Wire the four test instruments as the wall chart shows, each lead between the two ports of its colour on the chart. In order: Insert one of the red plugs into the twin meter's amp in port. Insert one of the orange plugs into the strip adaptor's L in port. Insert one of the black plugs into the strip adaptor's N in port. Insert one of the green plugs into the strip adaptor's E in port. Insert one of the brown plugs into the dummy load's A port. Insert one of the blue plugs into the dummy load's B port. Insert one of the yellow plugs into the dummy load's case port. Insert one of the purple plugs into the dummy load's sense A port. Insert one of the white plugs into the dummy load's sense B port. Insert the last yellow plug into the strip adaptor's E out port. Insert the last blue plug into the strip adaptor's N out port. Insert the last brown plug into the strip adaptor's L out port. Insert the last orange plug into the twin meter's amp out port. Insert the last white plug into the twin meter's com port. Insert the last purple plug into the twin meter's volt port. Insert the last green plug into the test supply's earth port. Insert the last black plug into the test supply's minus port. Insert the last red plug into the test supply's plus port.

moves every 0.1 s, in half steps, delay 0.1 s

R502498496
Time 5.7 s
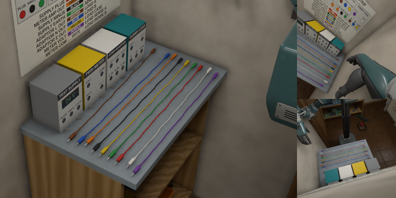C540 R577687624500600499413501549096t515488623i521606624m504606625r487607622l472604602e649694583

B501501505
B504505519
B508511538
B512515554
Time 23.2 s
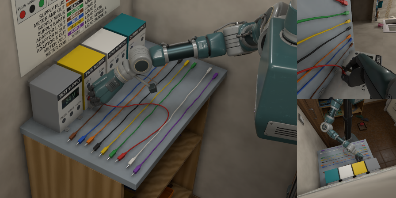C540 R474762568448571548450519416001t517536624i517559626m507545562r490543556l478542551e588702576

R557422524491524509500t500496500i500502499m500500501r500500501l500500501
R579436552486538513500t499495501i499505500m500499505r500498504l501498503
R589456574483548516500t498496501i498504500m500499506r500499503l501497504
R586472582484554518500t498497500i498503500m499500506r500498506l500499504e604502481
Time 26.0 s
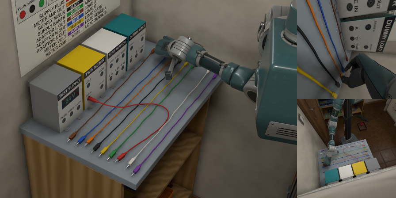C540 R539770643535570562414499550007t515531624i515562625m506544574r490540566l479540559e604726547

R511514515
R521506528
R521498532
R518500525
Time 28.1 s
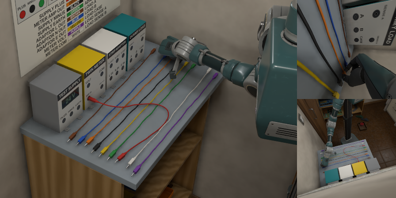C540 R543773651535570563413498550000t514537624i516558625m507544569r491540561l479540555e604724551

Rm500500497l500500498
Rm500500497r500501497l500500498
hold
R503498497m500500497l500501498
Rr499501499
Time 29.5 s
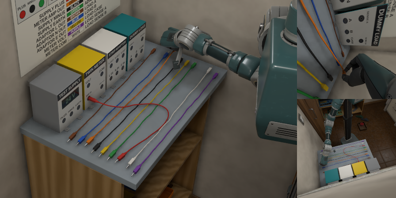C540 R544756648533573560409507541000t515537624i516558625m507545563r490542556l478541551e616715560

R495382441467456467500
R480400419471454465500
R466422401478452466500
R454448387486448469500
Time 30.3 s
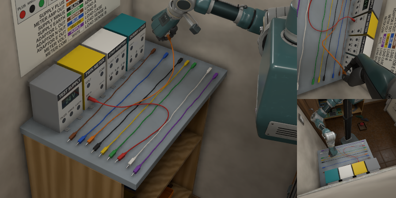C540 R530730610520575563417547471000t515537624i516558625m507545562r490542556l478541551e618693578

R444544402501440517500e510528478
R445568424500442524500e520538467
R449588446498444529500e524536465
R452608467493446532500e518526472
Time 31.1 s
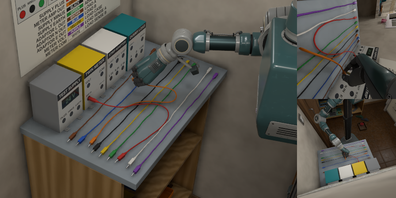C540 R507760589454572552446523419000t515537624i516558625m507545562r490542556l478541551e619703571

R454514524
R472500515
R487498506
hold
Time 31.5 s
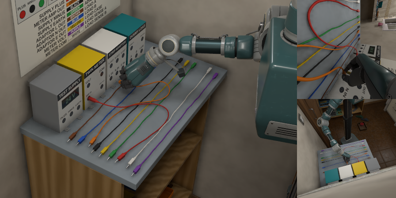C540 R497765594448570548449520416000t515537624i516558625m507545562r490542556l478541551e609706571

hold
hold
hold
R500498500503500501500
R496498502
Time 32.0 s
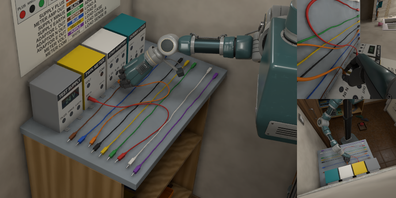C540 R497765594448570548449520416000t515537624i516558625m507545562r490542556l478541551e608706571

R493498503503500501500
R490498502
R490498502
R491498504
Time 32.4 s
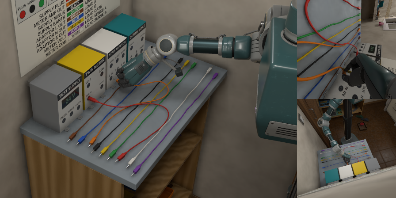C540 R495765595447569549449521416000t515537624i516558625m507545562r490542556l478541551e607707571

R493498503
R490498502
R494498501
hold
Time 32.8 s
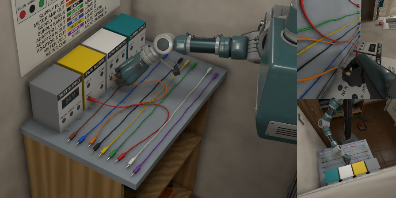C540 R493765596447569549449521416000t515537624i516558625m507545562r490542556l478541551e604707571

hold
R494496505t502523490i504478490m500500501
R487496510t504530486i506471486
R482494513i506471485r500501500
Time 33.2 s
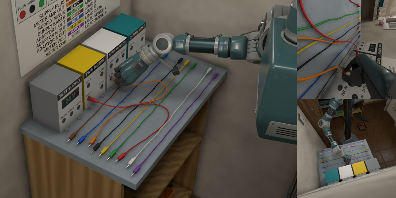C540 R492765597448570549449521416000t515538624i517557625m507545563r490542556l478541551e603707571

R482496513t504530486
R479492516m500500499
R478492519
R476494520
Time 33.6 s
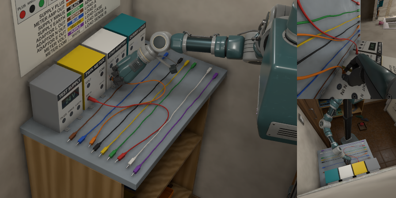C540 R491765598448570548450520416000t516538624i516557625m507545563r490543556l478541551e600707571

R480494518
hold
hold
hold
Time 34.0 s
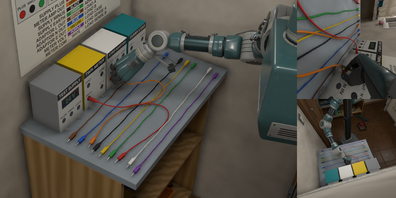C540 R490765599448570548450520416000t519538624i516557625m507545562r490543556l478541551e599707571

R494494507
R502494499t500523490i504477490
R503496497t500508497i501492497
R506490495t501500500i499500500
R515460493503508501500t500499500i499501500
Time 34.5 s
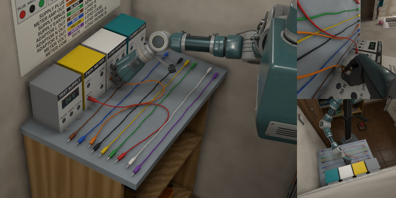C540 R490765598447570549449520416000t518538624i517558625m507545562r490543556l478541551e600707572

R528428494504518498500t500498500i500501500
R553420509506534495500t500495500i500502500m500500501r500500501l500500501e558470515
R572434527509550491500t498494500i499504500m500499505r500498503l500499503e558490497
R578456541509560491500t497495500m500499504r500497504e549512477
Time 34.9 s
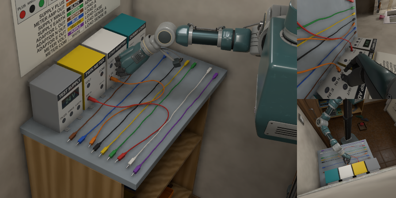C540 R496753599455569557440523424002t518535624i516560625m507545563r490543556l478541551e609702575

R576474551508564494500m499499507r500498507l501498505e534528464
R573490554503566497500i500501500m499500504l500500503e520540458
R570500556500566500500m500501504r500500504l500500503e510544456
R568506557500564504500m500500502r500500502l500500502e502544453
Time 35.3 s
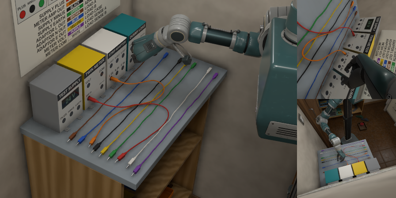C540 R512747610487567573415529457008t516530624i515564625m506544570r490540563l479540556e617707568

R566510558500564509500m500500502r500500502
R566514558500562515500m500500502l500500501
R566518558500560520500t499501500i500499500m500500503l501499502
R568524557504558522500t500506499i501494499m500500501r500500499l501500501
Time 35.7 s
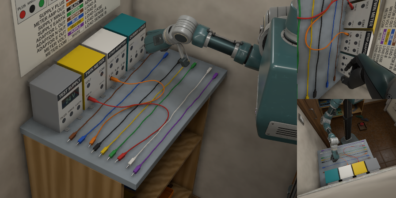C540 R528748624517568571402521504009t516530624i515564625m506544573r490540566l478540558e617718556

R567532555506556523500t500501500i500499500m500500501r499500500
R559550548508552523500t501507498i501493498m500500499r500500499
R548564537509544520500t499498501i499502501m500500501r500500501
R532568521506526513500
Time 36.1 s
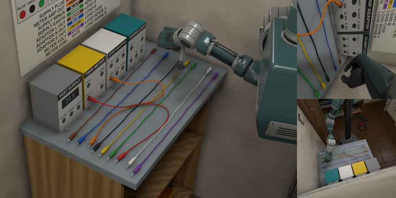C540 R540754634531569565407505538003t515534623i516560625m507544574r490540566l479539559e614724547

R518558510503512505500t499496501i499504501
R509538500
R504518498
hold
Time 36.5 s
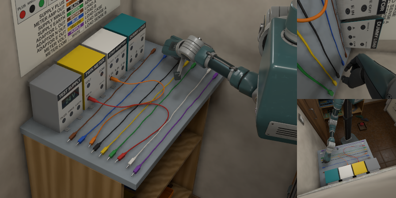C540 R545765638535570563413499549006t515531624i515562625m507544575r490540567l479540559e610728540

hold
hold
hold
R501500497
hold
R501500497
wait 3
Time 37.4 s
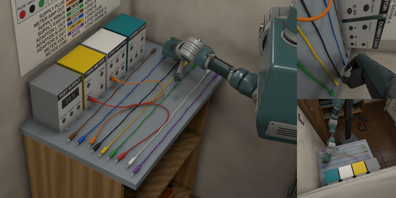C540 R545766638535570563413499549007t515531624i515562625m507544575r490540567l479540559e610728540

R500512500501502502500
R498526501501504502500
R498530501
R502522504
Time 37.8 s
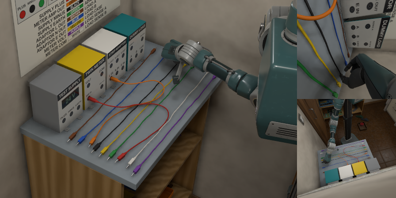C540 R545771638535570562414498551007t515531624i515562625m507544575r490540567l479540559e607729539

R510512513503500501500
R517504523
R518500525
R514500520
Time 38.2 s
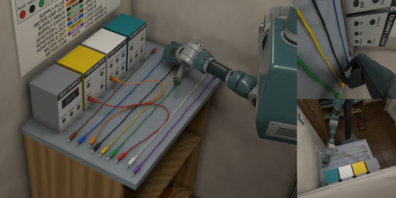C540 R547772642535569563414498551007t515531624i515562625m507544575r490540567l479540559e607728540

R509502511
R504502505
hold
hold
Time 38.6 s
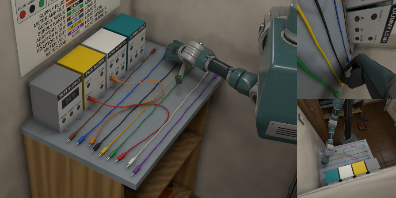C540 R548773644535569563414498551007t515531624i515562625m507544575r490540567l479540559e608727542

Rt500502500i500497500
Rt501505500i501495500
Ri501495500
Rt501504500i501495500
Rt500501499i500497499r500500499
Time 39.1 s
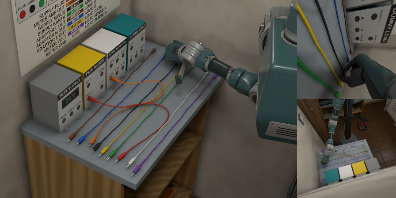C540 R548773644535569563414498551002t515534624i516559626m507544575r490540567l479540559e608727542

Rt501506498i501493497m500500498r500500498l500500499
Rt501511496i502489495m500500497r500500497l500500497
Rt501509497i501493497m500500497r500500497
Rt501507498i501495499m500500497r500500497l501500498
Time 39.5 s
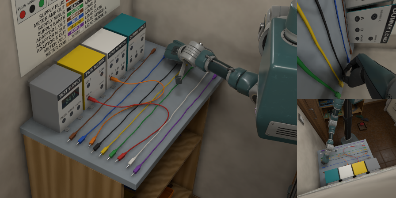C540 R548773644535569563414498551000t515535624i516556625m507544573r490540565l479540558e608727542

Rm500500497r500500497l501500498
Rt501506499m500500497r500500497l500500498
Rm500500497r500500497l500500498
hold
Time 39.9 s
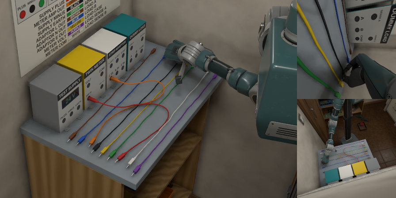C540 R548773644535569563414498551000t515535624i516557626m507544569r490540561l479540555e608727542

Rm500500497r500501498l500501498
R501492497
R502462495497500497500
R503426492491498495500m500500499r499501499
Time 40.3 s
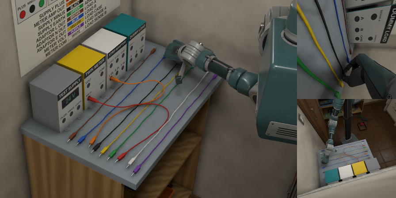C540 R548773644535569563414498551000t515535624i517557626m507544566r490541558l479541553e608727542

R503394483480494489500i501493497
R502380471467488480500t501508498i501491497m500500498r500501499l500501499
R493374457461484472500t501510496i501490496r500501499
R482384442459480468500t501512496i501489496m500501498
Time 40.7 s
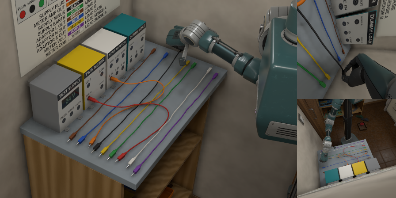C540 R549754641538574555412511546000t515535624i517557625m507544565r490541558l478541552e614721552

R460408422463474467500t502513495i502487495r500501499l500500499
R440434404470466468500t502514495i502486495
R431464398482456475500r500501499
R433484401491446484500
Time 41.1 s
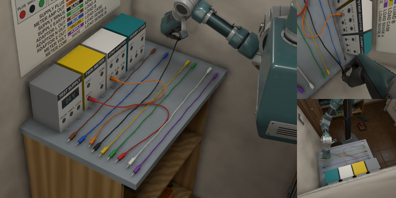C540 R542735626547576544412541523000t515536624i516557625m507545563r490543556l478542551e609711566

R439502411497442495500
R448512425503440503500e510510489
R455526435505440511500
R460534446505440515500
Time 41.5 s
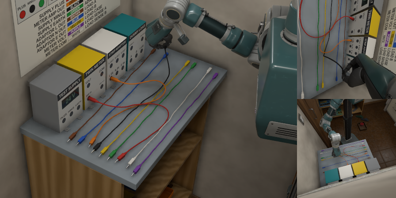C540 R528735608531575559413547487000t515536624i516557625m507545563r490543556l478542551e608711567

R463542458504442518500
R468552469504442518500
R472562478501442522500
R476568487499442522500
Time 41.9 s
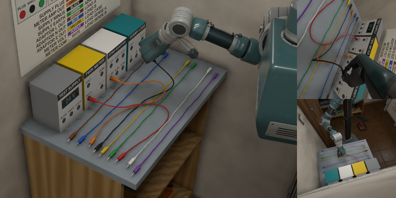C540 R519744599496574567421538452000t515536624i516557625m507545563r490543556l478542551e616712563

R477574493496444524500e525488502
R473574499496446524500e503492507
R463564510495458522500e474500510
R453548522496470515500e447506513
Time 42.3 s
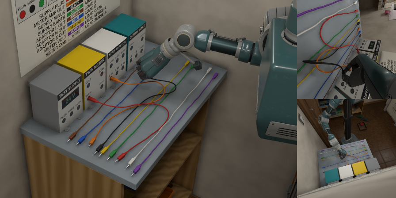C540 R512759597459572556441526423000t515536624i516557625m507545563r490543556l478542551e620710563

R448526526497484508500
R454508524
R471498513501498502500t502514495i503485494
R489496505t501510497i502490496
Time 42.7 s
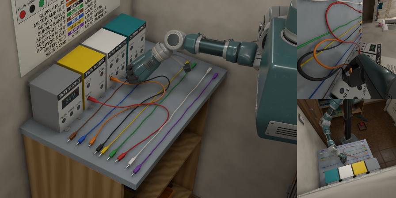C540 R502766602447570548450520416000t515536624i516557625m507545563r490543556l478542551e609712566

R502498499500500500500t501506499i501493498
Rm500499501l501500501
Rr500500501
Rt501507498i501493498
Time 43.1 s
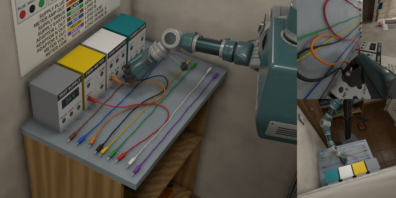C540 R501765603447570548451520415001t515535624i516557625m507545563r490543556l478542551e607712566

R499498498t501508497i501492497
R497498499t501509497
R494498501499500498500r500500499
R492496502m500501499l500500499
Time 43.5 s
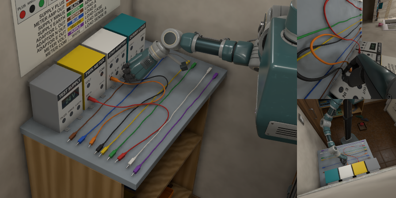C540 R500765603447570548451520415000t515535624i516557625m507544564r490543557l479542552e607712566

R491496504
R493498503
R491498504
R490498502
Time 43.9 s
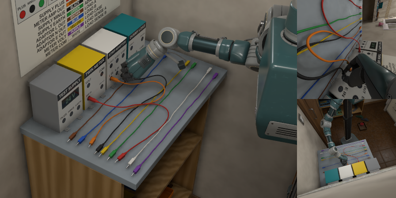C540 R498765604447571547451520415001t514535624i516557625m507545563r490543556l478542551e604711567

R492498502
Ri502491497
Rt501511496i502489496
Rt500513496i502487496
